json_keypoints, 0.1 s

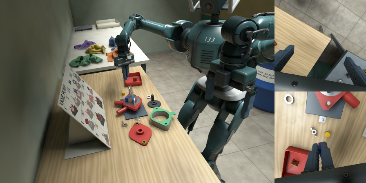R 402 -286 131, 0 -1 -100, 99 10 0, 7. L 405 389 289, 0 0 -100, 0 100 0, 110. Base. Camera 850 689 624, -41 -77 -49, -86 50 -8
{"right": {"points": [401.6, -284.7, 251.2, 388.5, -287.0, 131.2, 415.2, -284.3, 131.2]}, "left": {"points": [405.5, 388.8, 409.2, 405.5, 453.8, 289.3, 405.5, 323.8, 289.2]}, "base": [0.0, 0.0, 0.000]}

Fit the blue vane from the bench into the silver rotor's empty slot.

{"right": {"points": [387.7, -229.8, 257.8, 378.7, -236.2, 137.9, 395.5, -225.4, 137.7]}, "left": {"points": [405.6, 388.9, 409.4, 405.6, 453.9, 289.4, 405.6, 323.9, 289.4]}, "base": [-0.2, -0.2, 0.000]}
